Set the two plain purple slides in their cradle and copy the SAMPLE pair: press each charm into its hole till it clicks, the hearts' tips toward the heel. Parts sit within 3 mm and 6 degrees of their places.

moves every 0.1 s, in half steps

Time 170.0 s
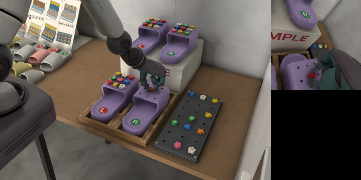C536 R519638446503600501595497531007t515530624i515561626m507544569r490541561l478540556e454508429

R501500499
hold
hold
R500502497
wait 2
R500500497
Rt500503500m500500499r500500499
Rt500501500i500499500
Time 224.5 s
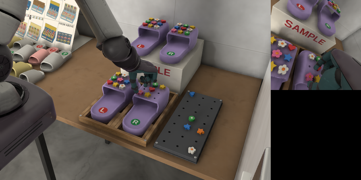C536 R509634441503600502569497573018t515524625i515570626m506543574r490541566l478539560e452506427

R551474464500492500500e537488463
R578496446500490500500e567514473
R594518437501486501500e590536479
R601538430501486501500
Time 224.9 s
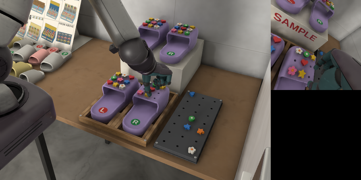C536 R521633433502600502564497577018t515524625i515570626m506543574r490541566l478539560e461506422

R601550430500486500500
R600554428500486500500
R597556431500486500500
R591554437501486499500
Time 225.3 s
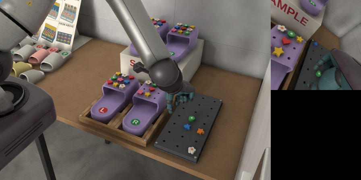C536 R538643422501600502557497582018t515524625i515570626m506543574r490541566l478539560e478518419

R580552445501488499500
R555548459
R530544477500496500500
R510530490
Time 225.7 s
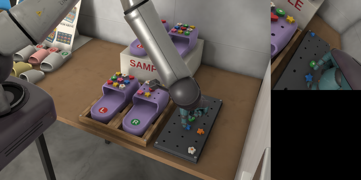C536 R547651416501600503554497584018t515524625i515570626m506543574r490541566l478539560e489529415

R503516497
hold
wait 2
R497504500
R496510498
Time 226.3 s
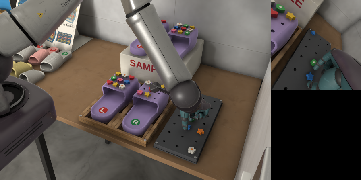C536 R548652416502600503554497584018t515524625i515570626m506543574r490541566l478539560e491531415

R496514498
R496514498
R497510500
R497508500
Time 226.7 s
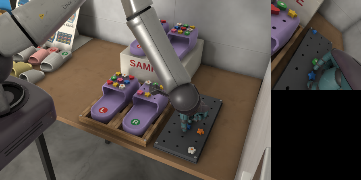C536 R547655416501600503554497584018t515524625i515570626m506543574r490541566l478539560e491532415

R499504499
hold
hold
Rt500506500i500493500
hold
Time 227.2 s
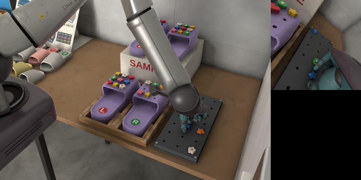C536 R547655416501600503554497584015t515525625i516567626m506543574r490541566l478539560e492533415

Ri500493500
Rt499506500i500493500
Ri500493500
Rt500502499i500496499
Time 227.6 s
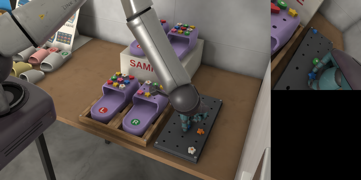C536 R547655416501600503554497584009t515529625i515562627m506543574r490541566l478539560e492533415

Rt500505498i501493497m500500498r500500498l501500499
Rm500500497r500500497l501500497
hold
Ri501495499m500500497r500500497
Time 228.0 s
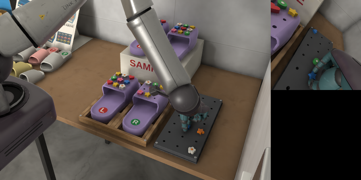C536 R548655416501600503554497584009t515528624i515561626m506543572r490541563l479539557e492533415

Rm500500497l500501498
hold
hold
R499492499
R499486499
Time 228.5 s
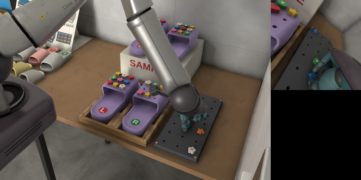C536 R547655416501600503554497584009t515529624i516562626m506544569r490541562l479540555e492533415

R499480499
R497476500
R494466503500496500500
R490454507500492500500
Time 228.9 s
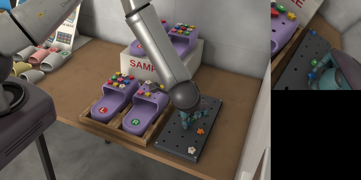C536 R547652416501600503553497585009t515529624i516562626m506543569r490541562l479540555e490530415

R480448519500482500500
R465446530500472500500
R453444541500464500500
R447442546500458500500
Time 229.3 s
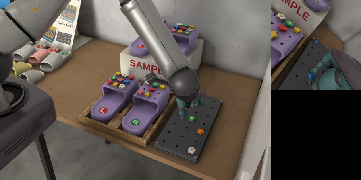C536 R544644419501600503544497590009t515529624i516562626m506543569r490541562l479540555e485523415

R445442549500456500500
R443446550500454500500t501505499m500500499r500501499
R442450552500454500500
R442456555501454501500
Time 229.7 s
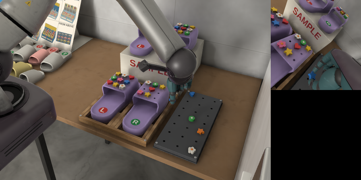C536 R535635427501600503520497598009t515529624i516561626m506544569r490541561l479540555e478516417

R440464556501454501500
R436474557501454501500
R433482560500452500500
R431490561500454500500
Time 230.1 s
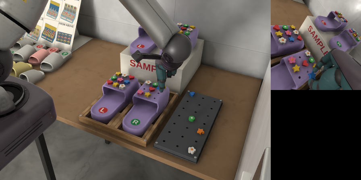C536 R524629438500600503490497599009t515529624i516561626m506544568r490541561l479540555e473513420

R434496559500456500500
R442500552501462501500
R456512538501472501500
R471522524501482501500
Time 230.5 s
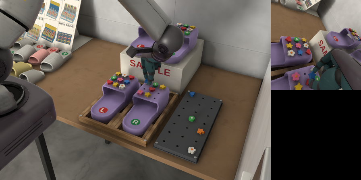C536 R514629447499600504468496595009t515529624i516561626m506544568r490541561l479540555e469513423

R484520512500490500500
hold
hold
R499500499
hold
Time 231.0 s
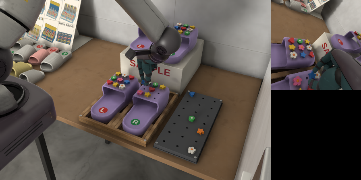C536 R512632449499600503464496593009t515529624i516561626m506544568r490541561l479540555e469514425

hold
hold
R501504499
R501510499
R501516499
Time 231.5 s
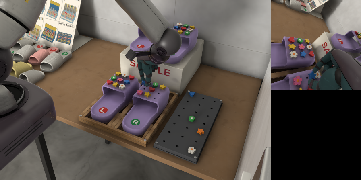C536 R512633449499600503464496593009t515529624i516561626m506544568r490541561l479540555e470515425

R499516499
R499516499500498500500
R499514499
R499514499
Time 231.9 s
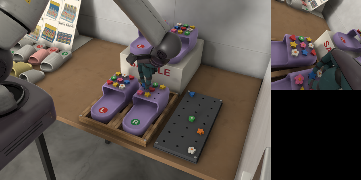C536 R512636449499600503463497593009t515529624i516561626m506544568r490541561l479540555e471517426

R499512499
R499512499
R499510499
hold
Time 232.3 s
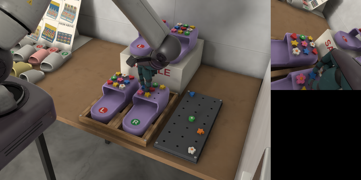C536 R512638449499600503463497593009t515529624i516561626m506544568r490541561l479540555e472518426

hold
hold
Rt501504499i500496499
Rt500501500i500499500
Rt500499500i500501500
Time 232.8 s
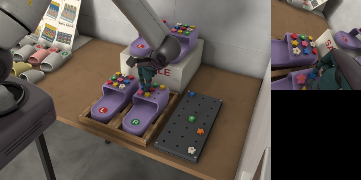C536 R512638449499600503463497593009t516528624i515562626m506544568r490541561l479540555e472519426

Rt500497500i500503500
Rt500496500i500504500
hold
Rt500501500i500504500m500500502r500500502l500500502
Ri500502499l500499502
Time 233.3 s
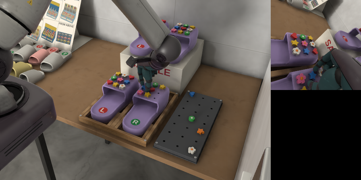C536 R512638449499600503463497593015t515525625i516566626m506543569r490541561l479540556e472519426

Rm500501503l500499503
Ri499500500m500500502r500500502
Ri499500500m500500502
Rm500500502r500500502l501500501
Rm500500502
Rm500500502r500499501
Rr500499501l500500501
R499496499
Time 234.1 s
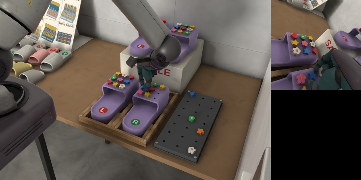C536 R512638449499600503463497593014t516527625i515567625m506543574r490541565l479539559e472519426

R499488499
R500478497
R500466497500502500500
R516462488500506500500t499498500i500501500
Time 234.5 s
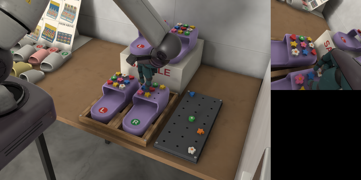C536 R512635449499600503463497593014t516527625i515567625m506543574r490540566l479539560e471517425

R542466475500516500500
R572480457500524500500i500501500
R595494444500534500500
R608512437500538500500
